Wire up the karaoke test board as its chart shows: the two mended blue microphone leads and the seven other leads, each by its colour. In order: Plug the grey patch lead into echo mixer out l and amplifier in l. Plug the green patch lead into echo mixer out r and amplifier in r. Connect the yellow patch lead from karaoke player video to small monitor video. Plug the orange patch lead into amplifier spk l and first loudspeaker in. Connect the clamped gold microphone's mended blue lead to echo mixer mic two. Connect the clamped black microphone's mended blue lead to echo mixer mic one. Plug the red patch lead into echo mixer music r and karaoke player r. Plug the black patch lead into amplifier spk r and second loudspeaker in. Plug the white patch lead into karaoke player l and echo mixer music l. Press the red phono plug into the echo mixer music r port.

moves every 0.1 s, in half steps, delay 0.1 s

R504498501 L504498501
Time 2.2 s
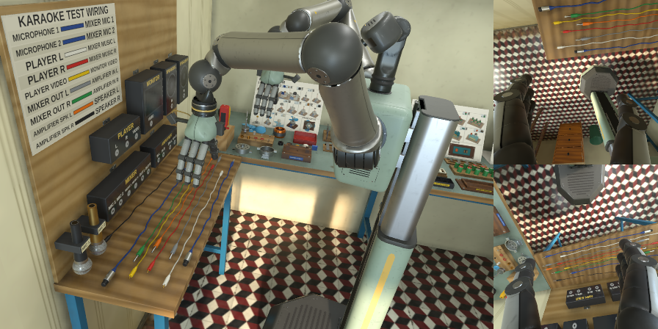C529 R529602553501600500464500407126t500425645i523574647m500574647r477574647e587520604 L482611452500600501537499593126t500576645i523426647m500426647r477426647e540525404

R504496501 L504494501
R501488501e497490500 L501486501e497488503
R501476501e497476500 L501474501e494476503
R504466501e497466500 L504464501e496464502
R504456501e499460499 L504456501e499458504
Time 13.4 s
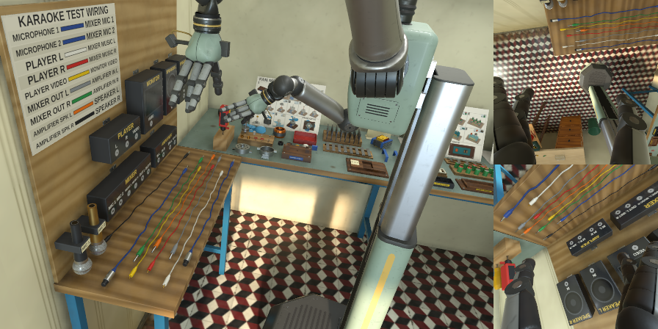C529 R504631581432572515447466422126t500424645i523602629m500574647r477602629e620623591 L482564452501600501537499593126t500576645i523398629m500426647r477398629e540479404

R596568558510518468500e556502478
R590558550510514471500e547500481
R581548542507512474500e543502483
R569538534506510479500e533500484
R558528526505508483500e524500489
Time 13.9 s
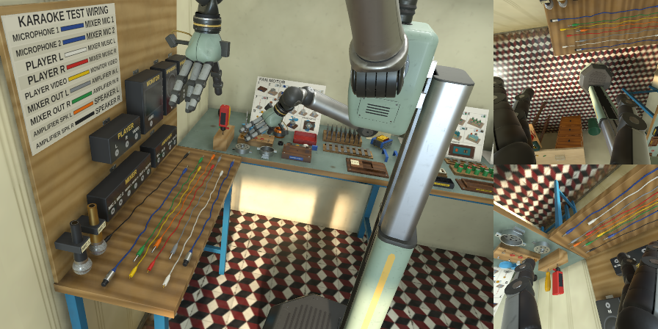C529 R530650596458585530430490429126t500424645i523602629m500574647r477602629e637623584 L482564452501600501537499593126t500576645i523398629m500426647r477398629e539479404

R545520519505506486500e518498492
R529512510502504491500
hold
R504500501
hold
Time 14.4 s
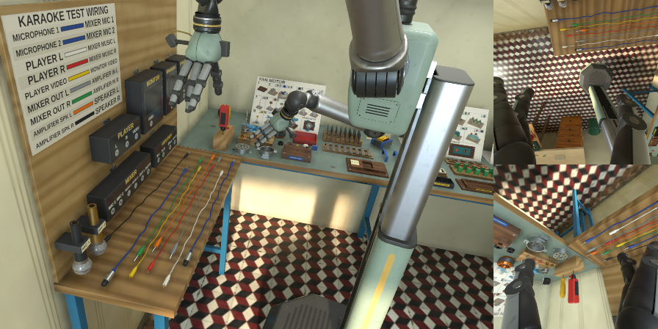C529 R540655601468588535426500433126t500424645i523602629m500574647r477602629e642623582 L482564452501600501537499593126t500576645i523398629m500426647r477398629e539479404

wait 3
R501498499
R500498497
hold
hold
R501500501
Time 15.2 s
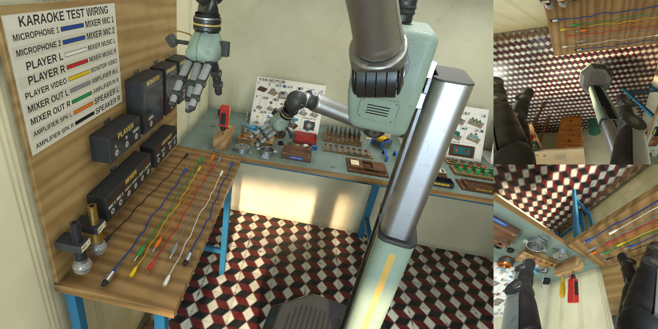C529 R540655600468588535426500433126t500424645i523602629m500574647r477602629e642623583 L482564452501600501537499593126t500576645i523398629m500426647r477398629e539479404

hold
L501500499501498501500
L498504496503494503500
L497508492503488503500
L495510490506484503500
L492514488507480504500
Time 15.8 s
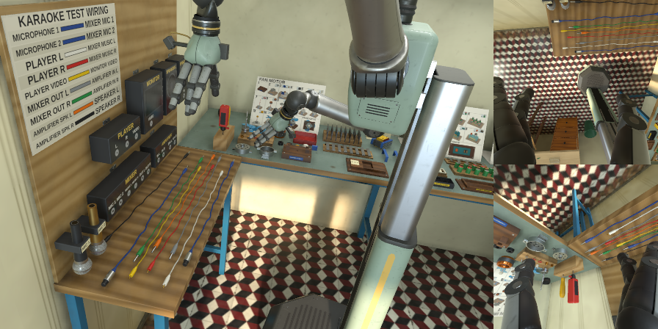C529 R539655601468588535426500433126t500424645i523602629m500574647r477602629e642623583 L480566451499600503531498595126t500576645i523398629m500426647r477398629e539480402

L491520486509476505500
L489524485512472505500
L487528485514468505500
L485532486517464505500
L487536491519462503500
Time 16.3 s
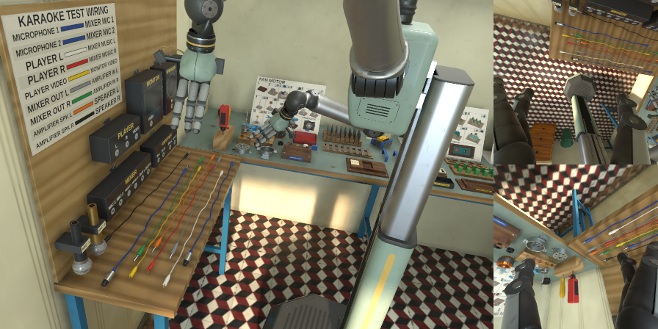C529 R539655601468588535426500433126t500424645i523602629m500574647r477602629e642623583 L476573447493599513505487599126t500576645i523398629m500426647r477398629e540489392

L487540493519458503500
L486544498520456502500
L486548503524452500500
L488552510527450497500
L488554519528448496500
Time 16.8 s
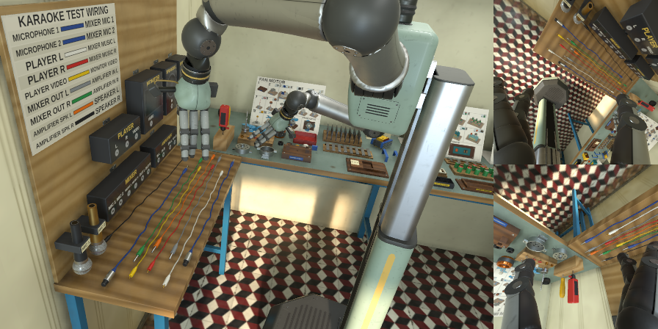C529 R539655601468588535426500433126t500424645i523602629m500574647r477602629e642623583 L471585447483594529463467587126t500576645i523398629m500426647r477398629e540508379

L488556527529448495500
L492558536532446492500
L492558544534446490500
L491560549532446492500
L488568549531444493500
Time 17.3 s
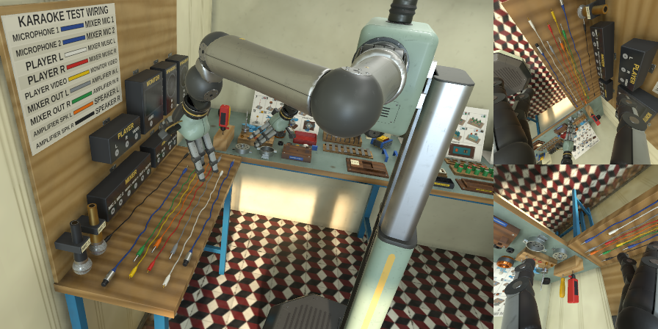C529 R539655600468588535426500433126t500424645i523602629m500574647r477602629e642623583 L467602456472585545425452545126t500576645i523398629m500426647r477398629e540536372

L486572547527444495500
L490576540525440496500e511608515
L495572538525438496500e519618520
L504570531525438493500e525610526
L512566528525434490500e531604528
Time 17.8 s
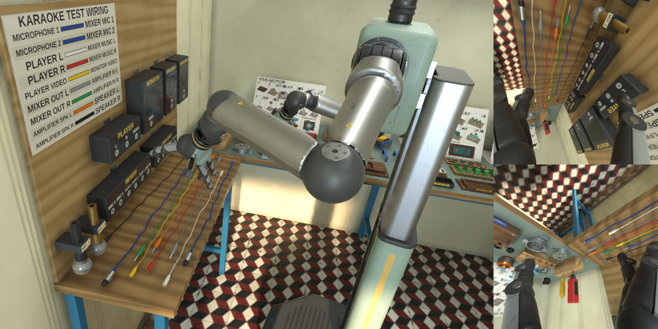C529 R539655601468588535426500433126t500424645i523602629m500574647r477602629e642623583 L463622467452576544413454484126t500576645i523398629m500426647r477397629e542566375

L521562525525434488500e535602535
L528556520524436489500e541594541
L535552516522438488500e544586543
L540548512521438486500e544580546
L544544511519440485500e546572548
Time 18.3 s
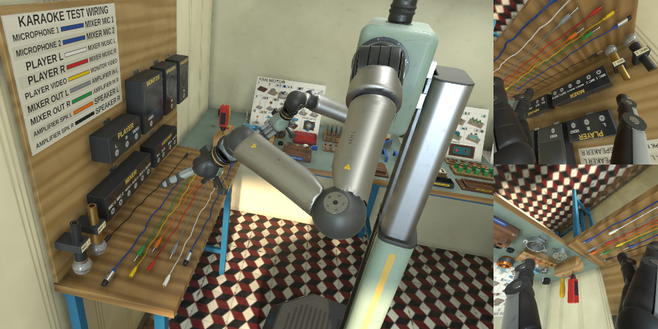C529 R539655601468588535426500433126t500424645i523602629m500574647r477602629e642623583 L469639472439574527437474427126t500576645i523398629m500426647r477397629e553593385

L550540508516442485500e547564549
L553534505515444487500e546556548
L555532505514448485500e544550546
L554526503511454485500
L552522502508458486500
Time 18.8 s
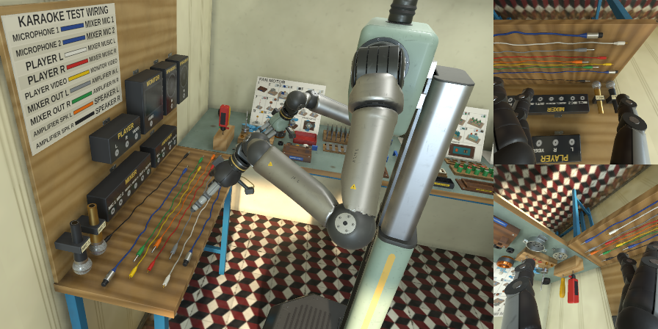C529 R540655601468588535426500433126t500424645i523602629m500574647r477602629e642623583 L483649474441581507481494402126t500576645i523398629m500426647r477397629e566610398

L551520501507462487500
L548516501505466488500
L541512500504470490500
L535508500502476491500
L530506500500484494500
